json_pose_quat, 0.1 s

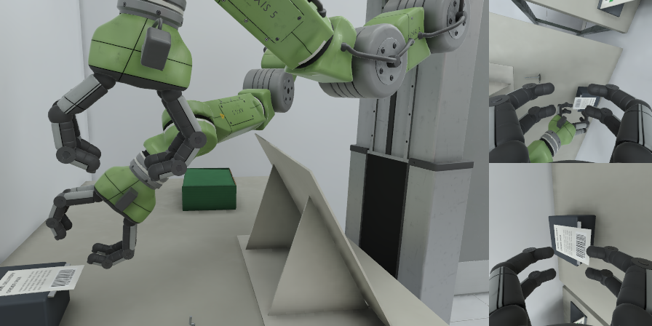R 614 84 126, 70 -11 -71, -70 11 -70, 43, tips 18 -30 131, 18 29 130, -18 30 131, -18 -30 131. L 548 284 281, 21 -7 -98, 98 -1 21, 44, tips 18 30 130, 18 -30 130, -18 -29 130, -18 30 131. Base. Camera 563 658 364, -36 -91 -20, -93 37 1
{"right": {"position": [0.614, 0.084, 0.126], "rotation": [0.247, -0.601, 0.703, -0.290], "gripper": 0.043, "thumb": [0.018, -0.030, 0.131], "index": [0.018, 0.029, 0.130], "middle": [-0.018, 0.030, 0.131], "ring": [-0.018, -0.030, 0.131]}, "left": {"position": [0.548, 0.284, 0.281], "rotation": [0.099, 0.709, 0.697, 0.047], "gripper": 0.044, "thumb": [0.018, 0.030, 0.130], "index": [0.018, -0.030, 0.130], "middle": [-0.018, -0.029, 0.130], "ring": [-0.018, 0.030, 0.131]}, "base": [0.000, 0.000, 0.000]}

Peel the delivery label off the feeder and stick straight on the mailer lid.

{"right": {"position": [0.614, 0.084, 0.100], "rotation": [0.252, -0.599, 0.701, -0.295], "index": [0.018, 0.030, 0.131], "ring": [-0.018, -0.030, 0.130]}, "left": {"position": [0.548, 0.285, 0.281], "thumb": [0.018, 0.029, 0.131], "middle": [-0.018, -0.030, 0.130]}}
